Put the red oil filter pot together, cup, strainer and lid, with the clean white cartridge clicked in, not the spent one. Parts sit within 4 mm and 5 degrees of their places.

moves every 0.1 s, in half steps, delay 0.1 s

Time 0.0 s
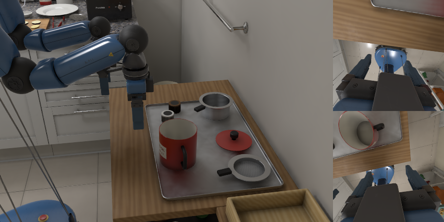C531 R481640477500600500508500400094e404606478 L444662566500600500508500400094e367616582

hold
B502501502
B507504508
B513507515
B519511522
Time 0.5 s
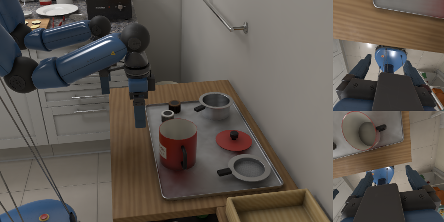C531 R484640482500600500511500401094e408606481 L445661569500600500511500401094e368616584

B524514527
B527516531
B529517534
B530518536
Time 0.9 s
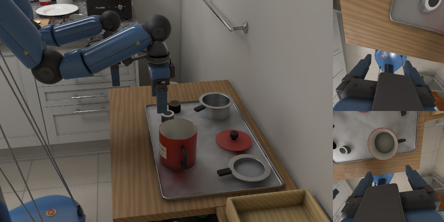C531 R498640502500600500519500402094e419606492 L451662586500600500519500402094e372616592

B530518536
B528517533
B525515530
B521512525
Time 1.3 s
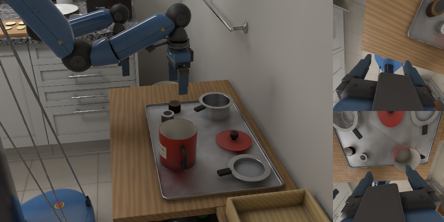C531 R512640529500600500529500404094e435606511 L457662607500600500529500404094e378616605

B516509519
B510505512
hold
hold
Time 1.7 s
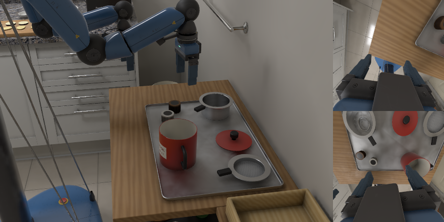C531 R518641542500600500534500406094e443606522 L459662618500600499534500406094e380616613

hold
hold
hold
hold
